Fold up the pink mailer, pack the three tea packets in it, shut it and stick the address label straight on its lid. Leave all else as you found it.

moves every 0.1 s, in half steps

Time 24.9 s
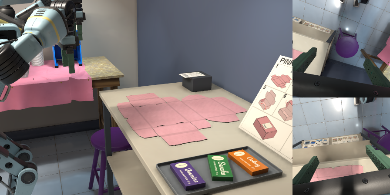C519 R425569536500600499458500591110e396549474 L414553633500600500458500591110e369513694

hold
hold
B501497500
B502494499
B503491499
B504489499
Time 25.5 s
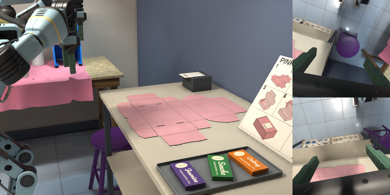C519 R427569533500600499458501591110e397549472 L416553630500600500458500591110e371513692

B505486499
B506484498
B508481498
B508479498
B509476498
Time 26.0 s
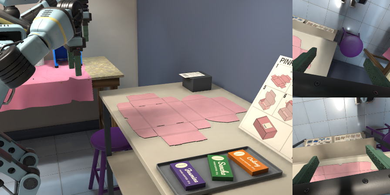C519 R434569525500600499459501591110e403549465 L424553622500600500459500591110e378513685

B510474497
B510472497
B511470497
B512468497
B512467496
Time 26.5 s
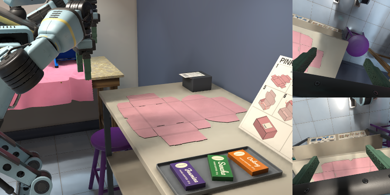C519 R445568511500600499460501592110e414549452 L437553609500600500460500592110e391513672

B513466496
B513464496
B514463496
B514462496
B514461496
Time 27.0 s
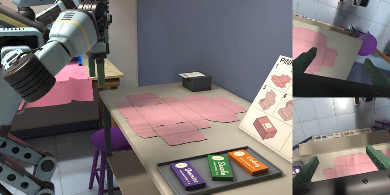C519 R459569494500600499461500592110e426549435 L452553591500600500462500592110e407513656

B514461496
B515461496
B515461496
B515460496
B514460496
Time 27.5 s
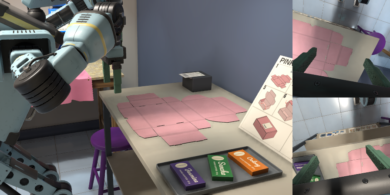C519 R474568475500600499463501593110e440549417 L468553573500600500463500593110e425513638

B514461496
B514462496
B514463496
B514464496
B513465496
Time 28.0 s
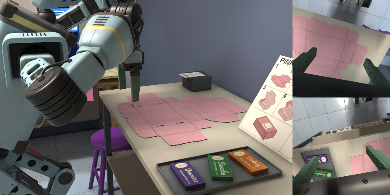C519 R487569457500600499464500593110e453549399 L483553555500600500464500593110e441513621

B512466496
B512468497
B511470497
B511472497
B510474497
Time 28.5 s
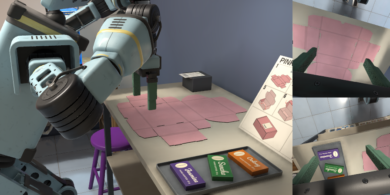C519 R498569442500600500465500594110e463549385 L495553540500600500466500594110e454513606

B509476497
B508478498
B507480498
B506483498
B506485498
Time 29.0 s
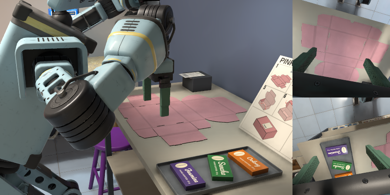C519 R505569432500600500466500594110e470549374 L503553530500600500466500594110e463513596

B505488499
B503491499
B502494500
B501496500
hold
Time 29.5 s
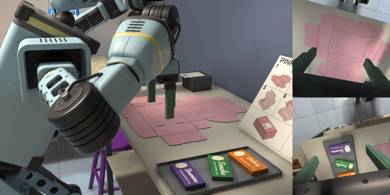C519 R508569429500600499466500594110e473549371 L506553527500600500467500594110e466513592

hold
hold
hold
hold
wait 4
L499500498498500501500
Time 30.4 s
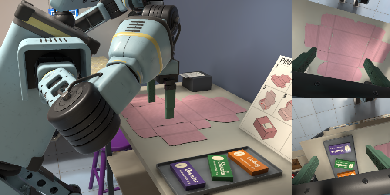C519 R508569429500600499466500594110e473549370 L506553527500600500467500594110e466513592

L499502494496498502500
L499504489492496502500
L499504485487494502500e500502504
L499504480484492504500e498500505
L497504477482492505500e499502507
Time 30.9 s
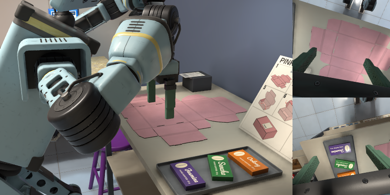C519 R508569429500600499466500594110e473549370 L505554523498599489462509592110e466513593

L497504472479490506500e500506509
L499502467475486508500e499508512
L500500464471484510500e499508512
L500496460468480512500e496508515
L502492459466478513500e497510517
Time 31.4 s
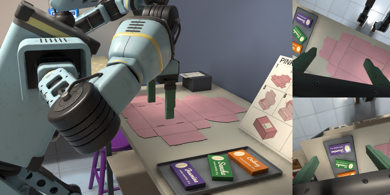C519 R508569429500600499466500594110e473549370 L505554513493593463447528580110e466515596

L505486457463476515500e498514519
L509480455459472516500e498514519
L512476458458468519500e498514519
L518468460457466522500e497512520
L527464464455464525500e494514523
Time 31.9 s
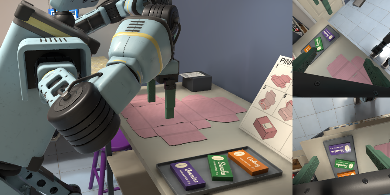C519 R508568429500600499466500594110e473549370 L509547502494570429422541547110e465518601

L535460471453460526500e496516522
L543454478452456529500e495520525
L553452489451454532500e496518522
L564452501451452536500e494518523
L573454517450450539500e494520523
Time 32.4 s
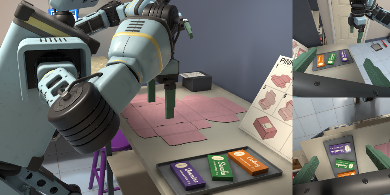C519 R508568429500600499466500594110e473549370 L523534499515532407403521492110e464523607

L582460530450446539500e494522523
L589468547451444540500e492520524
L592478563449444541500e490520525
L594492580448442544500
L594510593451440545500
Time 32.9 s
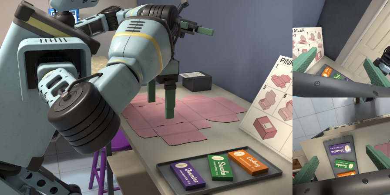C519 R508569429500600499466500594110e473549370 L548529515557504418423468446110e462528614

L590524607452438547500
L581540620454436546500
L570556630456436545500e488518522
L551556627454438546500e487520522
L523526607447442542500e483504520
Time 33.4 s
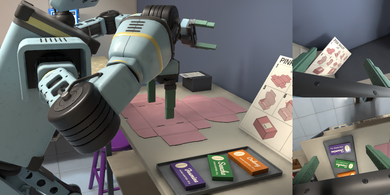C519 R508569429500600499466500594110e473549370 L567541548591509460484419444110e458533620

L497496587441446539500e480486517
L479486573439448535500e479474513
L467494568441448534500e479476513
L461504565445450532500e479480513
L463518573443446533500e483486511
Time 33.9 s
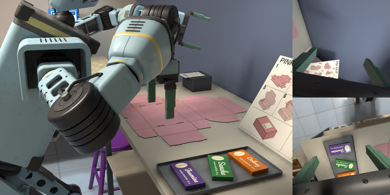C519 R508569429500600499466500594110e473549370 L559540568596529497529404500110e452529624

L477546592434436538500
L484566602429428541500
L476578595430426540500
L464576579437428539500
L453572562441432539500
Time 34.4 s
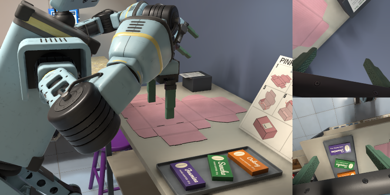C519 R508569429500600499466500594110e473549370 L551559593569569522532444576110e452534626

L446564548447436538500
L443558538455440536500
L442550527462446535500
L444542517466452535500
L445534512472456532500e504520500
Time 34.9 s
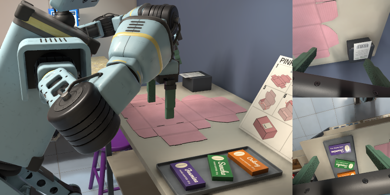C519 R508569429500600499466500594110e473549370 L536573600530594515497485599110e452539627

L450526507477462530500e504520500
L455520505480468528500e501518502
L462514504483472524500
L465510502486476521500
L475504499488482517500
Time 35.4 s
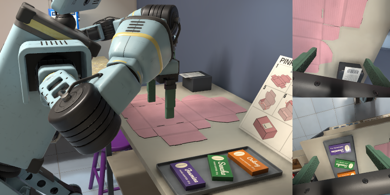C519 R508568429500600499466501594110e473549371 L525578601505600503472498596110e453543628

L485510501493488513500
L491508500495492507500
L496506502497494504500
L498502501
hold
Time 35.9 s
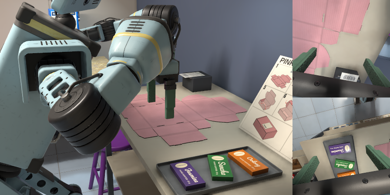C519 R508569429500600499466500594110e473550371 L523579602500600500466500594110e453544627

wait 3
R502502499
R504504500503502501500
R507504501505504502500
R512506501508506503500
R514510502511506504500
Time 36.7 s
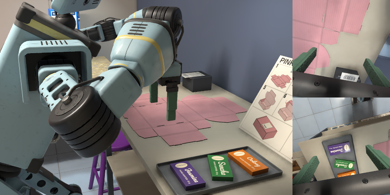C519 R509569429499600503469497595110e473551371 L523579602500600500466500594110e453544627

R517514503513508504500
R520516503513508504500
R523518506513508504500e513544509 Le501500502
R528520511516508505500e521550514
R533522517519508506500e525552519
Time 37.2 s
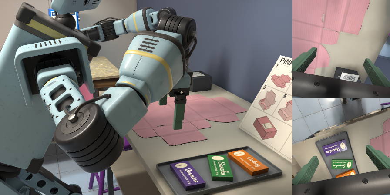C519 R515574431495598517476482596110e475560372 L523579602500600500466500594110e453544627

R533526521518508509500e522546518
R534526528518506509500e527542522
R539526532518504509500e531542527
R540528540516502510500e536540531
R540528549513502509500
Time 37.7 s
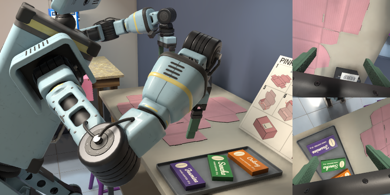C519 R525581439487593533483465592110e483572379 L523579601500600500466500594110e453544628

R541526558513500507500
R540524565511498508500e549526547
R541520571508496507500e553514552
R539516577505494506500e555508555
R536514580502492504500e555502560
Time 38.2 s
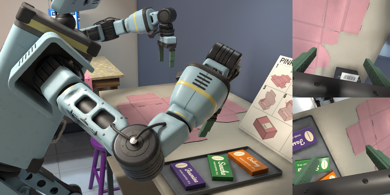C519 R536587457478589541484456588110e497578392 L523579601500600500466500594110e453544627

R533510582499492503500e553492561
R531506583496492500500e552484563
R528502582493492499500e550476564
R526498579491492496500e548468563
R525496575487492493500e542462562
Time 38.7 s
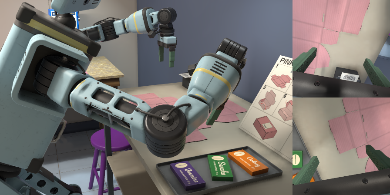C519 R544588479475591534477460589110e512573410 L523579602500600500466500594110e453544627

R524494569487492491500e538458562
R523490562486494489500e532454558
R521488554485496488500e527450554
R520486548484496486500e522452552
R519486542484496486500e517452547
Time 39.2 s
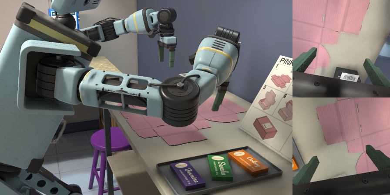C519 R550586496482597519469477592110e520561426 L523579602500600500466500594110e453544627

R520484535484498486500e513450543
R519484529487500487500e509458540
R518482522487500487500e505458531
R518486518487500488500e503462528
R516486514490500489500e502472526
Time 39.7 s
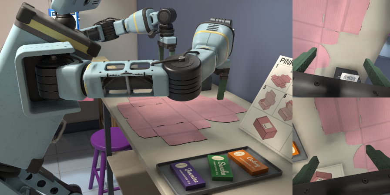C519 R555582503494600505466493594110e522549436 L523579602500600500466500594110e453544627

R513484512493500490500e499476516
R508490507494502492500e499482512
R504494504e500490509
R504494503499500498500
hold
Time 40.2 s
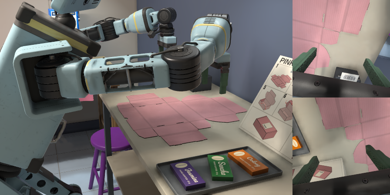C519 R557579505499600500466500594110e522544440 L523579602500600500466500594110e453544627

hold
R500540496500500500463 L500540504500500500463
R503582492500500500460 L497580508500500500460
R503600492500500500460 L497598508498500501460
R501594497500500500460e499540489 L499594503500500500460
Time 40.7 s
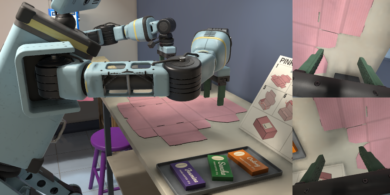C519 R558593504500600500466500594073e523552437 L523593603500600500466500594073e451551629

R499594498500500500460e498538492 L497596499500500500460
R498588501500500500460 L499588498500502500460
R498556501500500500460 L499556498500500500460
R501516502502500499470 L502516499500500500470
R500500500
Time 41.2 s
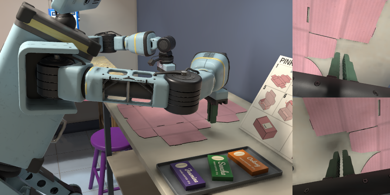C519 R558610504500600500467500594001e522559436 L523610603500600500466500594001e451559630

hold
L500502500
R500502500
Re499494503 Le498490501
Re499490503 Le497486499
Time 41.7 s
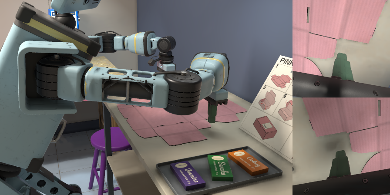C519 R558611504500600500467500594000e522559436 L523611603500600500466500594000e451559630

Re497486504 L500500500e496486497
R500504500498500501500e496486504 Le496488497
R500502500e494482505 L500502500e497482495
Re493482504 L498504501e496480493
R500502500e491476505 Le495476491
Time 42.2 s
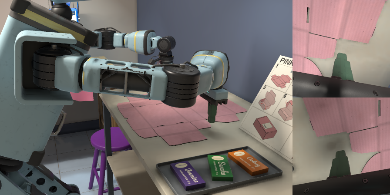C519 R558610504500600500467500594000e521555437 L523610603500600500466500594000e450554628

Re489476505 L499504498e496476488
R500502500e488474506 Le497474486
Re487474509 Le497474486
Re487474509 L498502501e496472484
Re484474513 Le497474481
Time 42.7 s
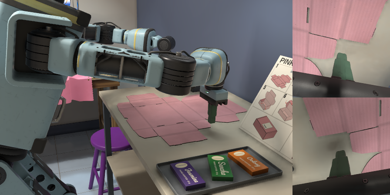C519 R558611504499600500467500594000e517547439 L523611603500600500466500594000e449547625

Re483472515 Le497472477
Re480470517 Le498472474
Re477472521 Le498472470
R500498500e477474521 L500500500e498474470
Re479478520 Le497480472
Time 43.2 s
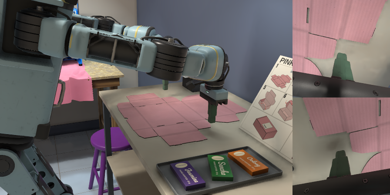C519 R558611505499600500467500594000e512540445 L523611603500600500466500594000e449539617

R499500498e481484516 L497500499e497486477
Re484486513 L500496500e497488481
R500496500 Le499490485
R500496500499500498500
hold
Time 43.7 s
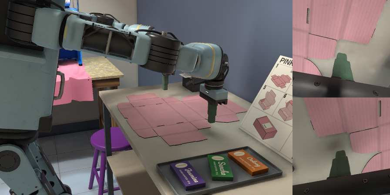C519 R558611504499600500467500594000e508537449 L523611602499600500466500594000e449536612

R503498501
hold
hold
R500496500
R496502502 L501510502
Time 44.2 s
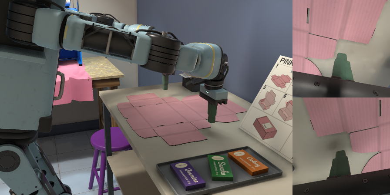C519 R558611504500600500467500594000e509537448 L523611603500600500466500594000e449536612

R489514505502500499500 L501538506499502498500
R486530507 L501550506
R491538505 L502536504
R496538502 L503518501
R499528503 L501516497
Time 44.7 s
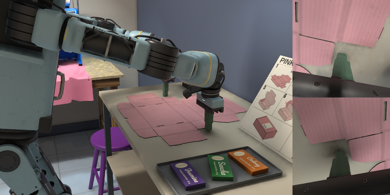C519 R555619505500600500467500594000e507541449 L523620603500600500467501594000e449541609

R499518503 L501512497
R501516502 L499514498
R501518502
hold
hold
R498510510 L502508490
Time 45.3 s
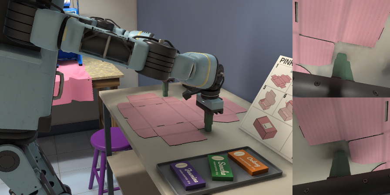C519 R555620506500600500467500594000e507542451 L523620603501600500467500594000e450541608

R496502518 L504502482
R494500523502500499500 L506500477500502500500
R493500526 L508500476
R495496516 L505496484
R496488511 L504488491
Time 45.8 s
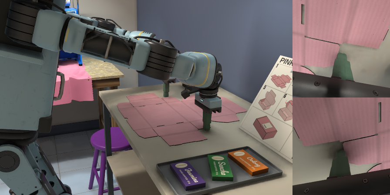C519 R554620508500600499467501594000e507542452 L524619601500600501467499594000e450541608

R496472513 L504472487
R494456519 L506458481e502474504
R489450528 L508452471
R489454530 L511454468
R498484505 L502484495
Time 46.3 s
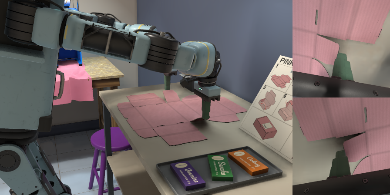C519 R553609512501600499467501594000e508537452 L525609597501600501467499594000e451536609

R508514476 L490514525
R511544468 L488544533
R507556483e493522504 L495556516
R498542505e494514519 L501544493
R495510521503500501500 L508512480497500499500
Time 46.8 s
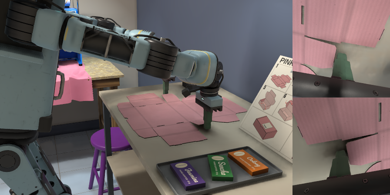C519 R555618508500600500467500594000e507541451 L524618601500600500468500595000e450541609

R489484528516500505500 L510484475486500494500
R486470530528500511500 L509470469470500490500
R482466540535498511500 L511466456463500489500
R479470551536498513500 L516470447465500489500
R478478554530498511500 L517478444470502490500e495502507
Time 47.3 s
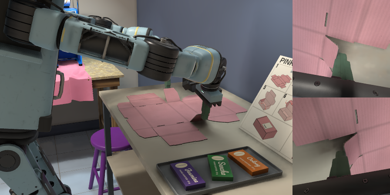C519 R552610516493597523468476592000e507541446 L526610593508597477468524592000e447541612

R483480547522500507500 L516480456478500493500
R486478543511500504500 L517478458488500495500
R484488544 L515486454
R483500547 L514500453
R485510546 L515510454
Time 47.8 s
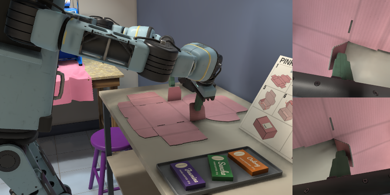C519 R548607528489594532469466589000e507542451 L531607581512594468470534589000e449541610

R486520543 L515522459
R486528539 L512528462
R489534530 L509534469
R491536522e489510530 L508536476
R496530513 L506530486
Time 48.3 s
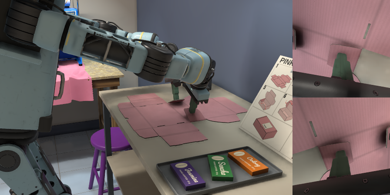C519 R544615537489594532469466589000e504545461 L534614572512594468469534589000e453544601

R499520507 L503522492
R499512503 L501512497
R501496497 L499496503
R507458478 L492458524501500502500
R516418456497500499500 L486418547504500503500e482452561
